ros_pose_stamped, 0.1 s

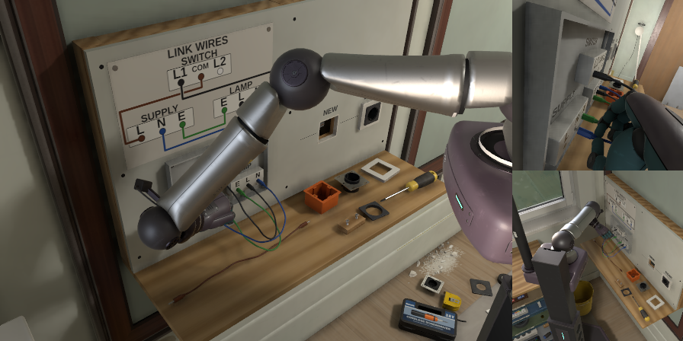R 588 -114 118, 10 -53 -84, -66 -67 34, 0, tips 17 37 105, 19 52 107, 6 44 72, -10 40 64, -21 39 58. Base. Camera 381 665 802, 11 -81 -57, -99 -14 0
pose: {position: {x: 0.5881, y: -0.1143, z: 0.1178}, orientation: {x: 0.902, y: -0.328, z: 0.142, w: 0.242}}
gripper: {position: 0.0000}
thumb: {thumb_x: 0.0167, thumb_y: 0.0368, thumb_z: 0.1052}
index: {index_x: 0.0192, index_y: 0.0516, index_z: 0.1068}
middle: {middle_x: 0.0064, middle_y: 0.0439, middle_z: 0.0720}
ring: {ring_x: -0.0098, ring_y: 0.0402, ring_z: 0.0639}
little: {little_x: -0.0210, little_y: 0.0390, little_z: 0.0578}
base: {forward: 0.0000, left: 0.0000, turn_left: 0.000}

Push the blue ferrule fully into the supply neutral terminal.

pose: {position: {x: 0.5945, y: -0.1204, z: 0.1194}, orientation: {x: 0.902, y: -0.328, z: 0.143, w: 0.242}}
thumb: {thumb_x: 0.0187, thumb_y: 0.0472, thumb_z: 0.0997}
index: {index_x: 0.0212, index_y: 0.0417, index_z: 0.1009}
middle: {middle_x: 0.0064, middle_y: 0.0438, middle_z: 0.0691}
ring: {ring_x: -0.0098, ring_y: 0.0402, ring_z: 0.0611}
little: {little_x: -0.0200, little_y: 0.0390, little_z: 0.0549}
base: {forward: -0.0001, left: 0.0001, turn_left: 0.000}
